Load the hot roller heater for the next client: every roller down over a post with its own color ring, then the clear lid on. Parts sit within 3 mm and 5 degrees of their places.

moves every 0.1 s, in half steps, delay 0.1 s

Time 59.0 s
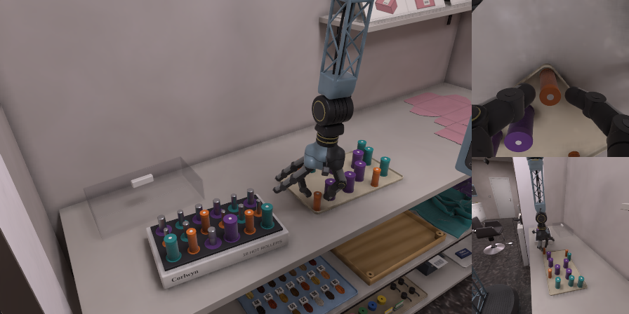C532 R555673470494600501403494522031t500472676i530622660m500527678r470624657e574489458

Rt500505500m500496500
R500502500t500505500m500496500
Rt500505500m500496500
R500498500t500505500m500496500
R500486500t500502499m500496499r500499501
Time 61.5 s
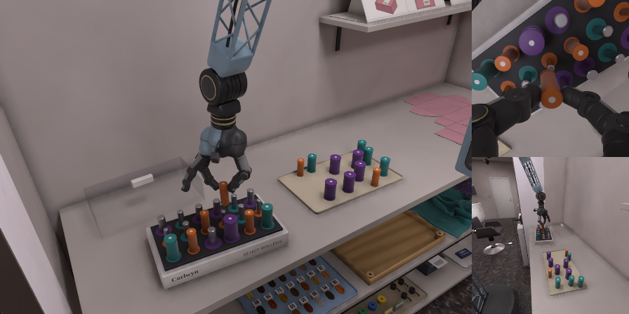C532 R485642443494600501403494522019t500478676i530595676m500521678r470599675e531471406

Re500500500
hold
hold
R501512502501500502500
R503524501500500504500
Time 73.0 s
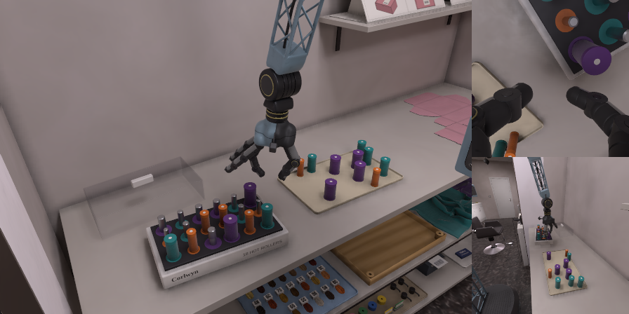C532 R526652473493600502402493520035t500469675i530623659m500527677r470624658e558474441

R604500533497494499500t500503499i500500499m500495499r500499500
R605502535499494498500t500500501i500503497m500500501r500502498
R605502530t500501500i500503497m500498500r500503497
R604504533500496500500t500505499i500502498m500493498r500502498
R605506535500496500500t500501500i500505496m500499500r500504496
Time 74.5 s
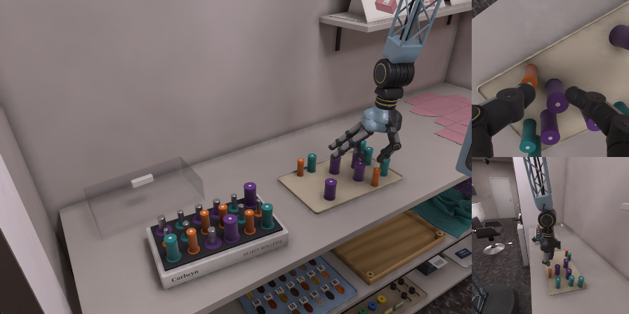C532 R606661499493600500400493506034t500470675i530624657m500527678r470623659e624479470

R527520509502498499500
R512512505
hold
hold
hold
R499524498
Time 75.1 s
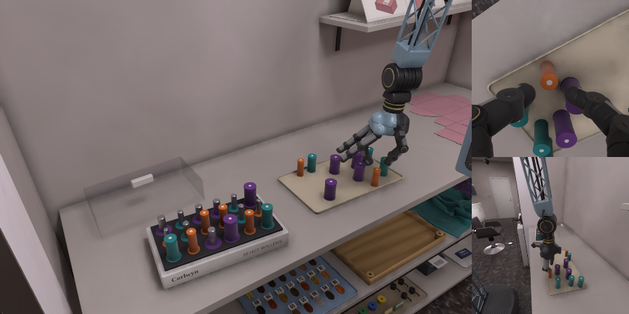C532 R610664500493600500400493505034t500470675i530624657m500527678r470623659e627482471

R498548496
R499548498
R498532501t500501500m500498500r500502498
R500516500500500500500t500504500m500495500
R500508500
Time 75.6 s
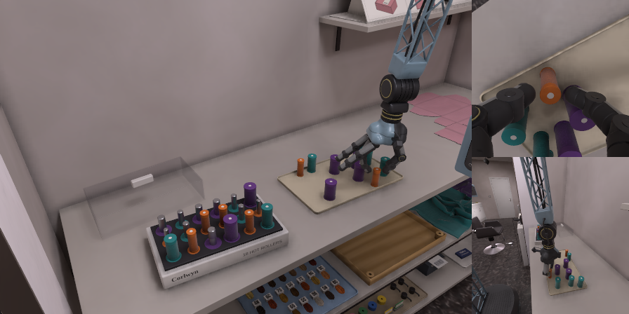C532 R609673499493600500400493505033t500471675i530624657m500527678r470622659e626491474

Rt500504500m500495500
Rt500504500m500495500
Rt500504500m500495500
R499496498t500501501m500495500
R500486500t500503499i500499501m500494498r500502498
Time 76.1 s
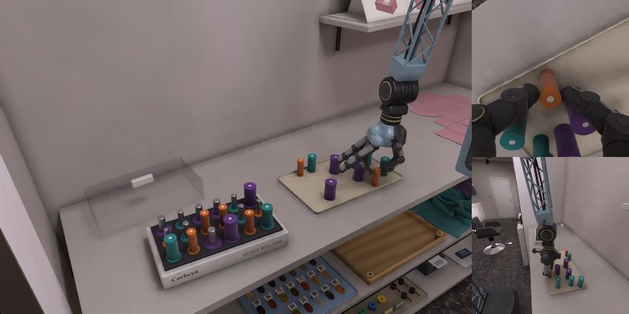C532 R609673500493600500400493505022t500475676i530624657m500521679r470622660e626491474

R500472500t500507497i500494505m500488495r500498501
R499450498t500512495i500493506m500483492r500494505
R492432493t500511496i500492506m500484493r500492506
R468422485500502500500t500512496i500492506m500483493r500494504
R442424473499504498500i500492506m500483494r500496503
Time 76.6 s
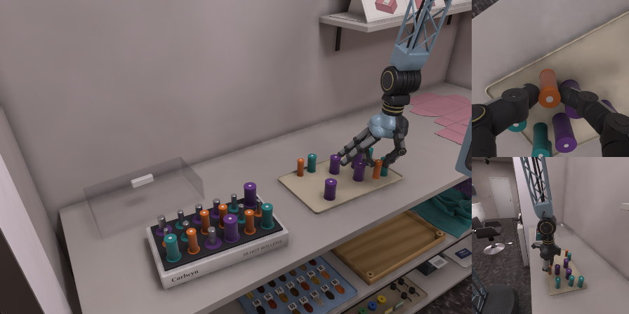C532 R608661499493600501400493506019t500476675i530617663m500519677r470612667e625478469

R422438465499504498500i500492505r500499501
R411452462500504500500i500492505r500501499
R408462459498504501500i500492505
R407468457498504501500i500492505
R403474454499504498500i500492505r500497502
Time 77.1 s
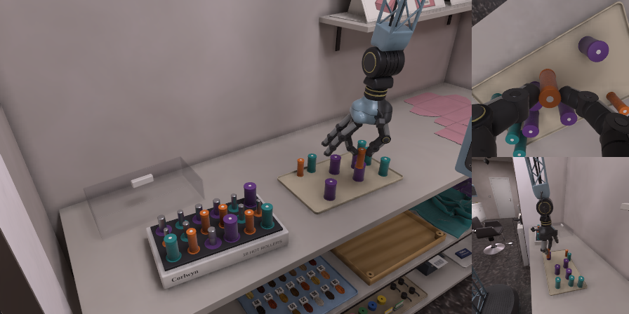C532 R586647489493600501401493510019t500476675i530605671m500519678r470608670e605465460

R402478455500504500500i500493503r500495503
R399482454500504500500
R402484455498506501500
R402486455i500497501r500498501
R402488455500504500500e412492450
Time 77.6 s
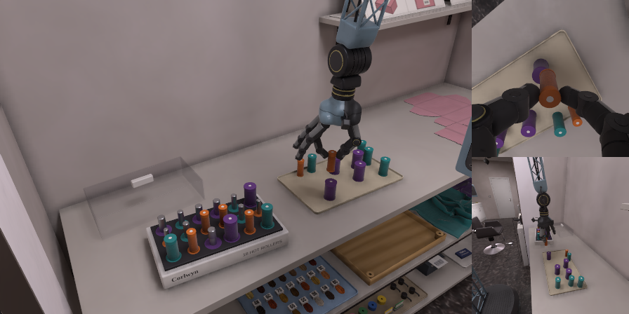C532 R560641477493600501401493515019t500476675i530597675m500519678r470603673e583460449

R402492455500504500500
R401494453500504500500r500498501
R402496455500504500500
R403496457500504500500
R401500453500504500500
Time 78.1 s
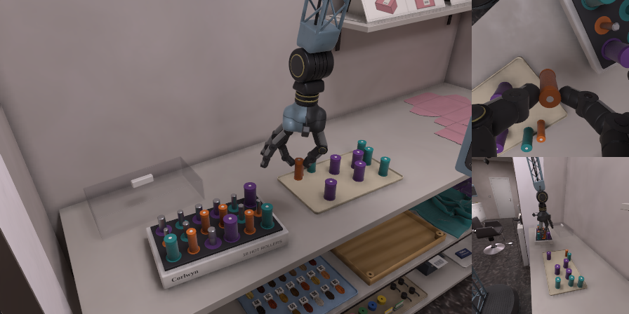C532 R534640465494600501402494518019t500476675i530594676m500519678r470601674e561460434

R403504454501504502500r500498501
R416506462501504502500
R434508470500504500500
R453508479
R471508487
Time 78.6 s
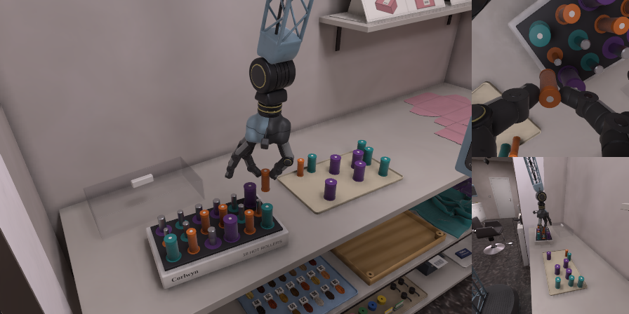C532 R512641454494600501403494522019t500476675i530594676m500519678r470599675e546464423

R488506495
hold
hold
hold
R501512502
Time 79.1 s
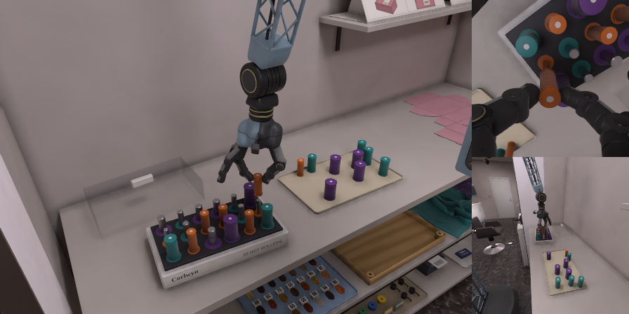C532 R509642453494600501403494522019t500476675i530594676m500519678r470599675e545465422

R500524504
R500528504
R501528502
R502534499500500500500
R500540500
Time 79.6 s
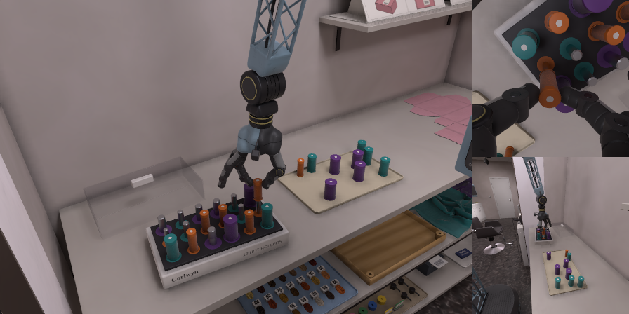C532 R509649454494600501403494522019t500476675i530594676m500519678r470599675e543472425

R500546500
R500542500
R500534500
R500522500
R500512500
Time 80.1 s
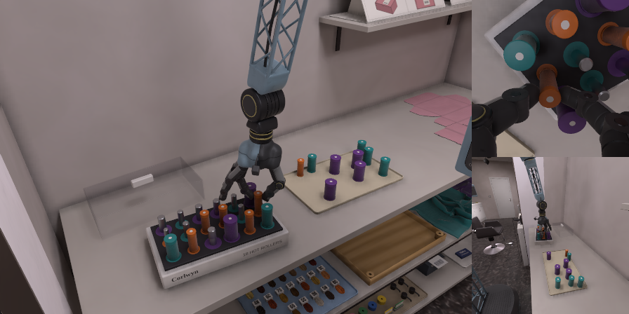C532 R509659454494600501403494522019t500476675i530594676m500519678r470599675e541480428

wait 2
R501502502t500508497m500487495r500499500
Rt500503499m500496499
Rt500499500m500501500r500501500
Rr500501500
Rt500499500m500501500
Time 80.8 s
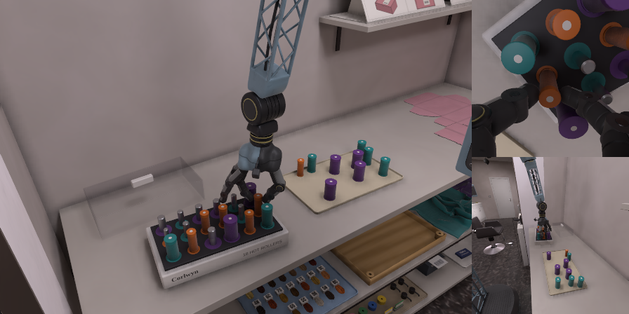C532 R509660454494600501403494522022t500475675i530594676m500521678r470600675e541481428

R500496500t500499500
R500482500t500497500m500503500
R504468503t500494500i500510495m500507500r500508495
R524464517500502500500i500517491m500506500r500514492
R548468534t500498500i500517491m500502500r500515491
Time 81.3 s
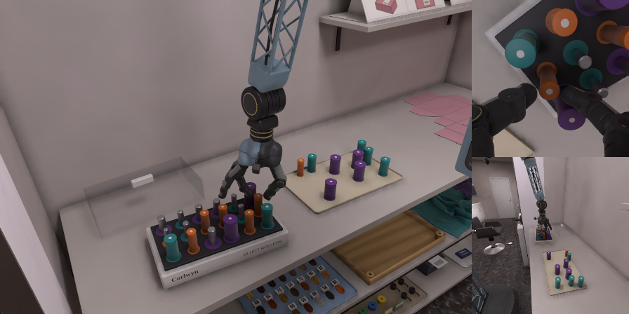C532 R511655455494600502403494523032t500470675i530602672m500526678r470606671e543476428

R569478553499504498500t500497500i500516489m500503500r500514490
R580488563499506498500t500496500i500514490m500504500r500512490
R586494564500506500500t500497500i500512491r500509492
R586496564500506500500m500503500r500509492e568494555
R589496565500506500500r500506494e565496550
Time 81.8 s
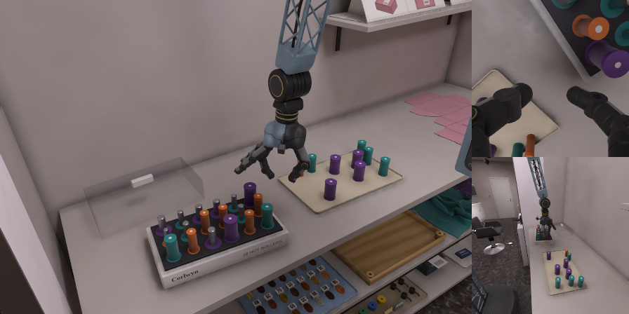C532 R532651471495600502404494527040t500467676i530624658m500530678r470619662e559472441

R586498564500506500500i500501499r500503497e566498547
R586500564500508500500r500503497e568502547
R586502564500508500500r500503497e567504545
R586502564500506500500r500503497e569506544
R586502564500506500500e570508541
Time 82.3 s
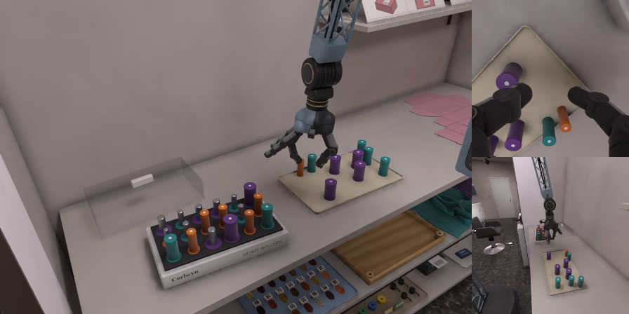C532 R554651488494600502406494533041t500467676i530623658m500531678r470618663e578472454

R586504564500506500500i500502498r500503497e570510537
R586506564500506500500r500504497e569512535
R586506564500506500500e568514533
R586508564500506500500e567516531
R585510563500506500500r500505496e566522530
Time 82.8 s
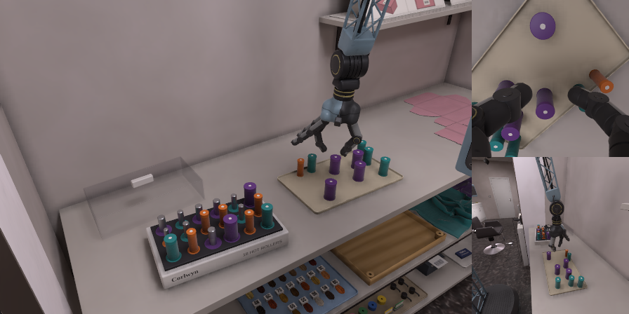C532 R577653506494600501408494538041t500467676i530623659m500531678r470620662e596476463

R586512564503506501500r500505496e564522526
R585514563503506501500r500504496e564528526
R585516563500506500500
R583520564500506500500r500503497
R581526560500506500500r500503497
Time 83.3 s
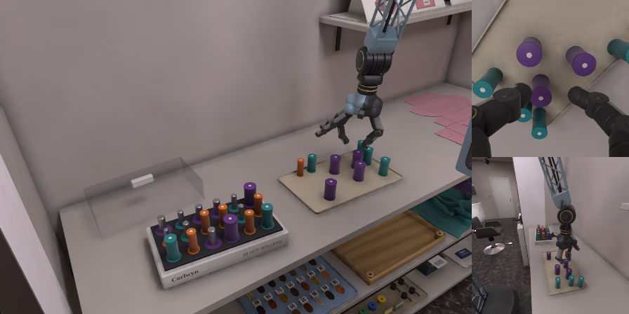C532 R600657523494600502410494543041t500467676i530623659m500531678r470621660e614484470

R571530552502506499500
R556530541502506499500
R536528527
R521522516503504501500r500503497
R508512507
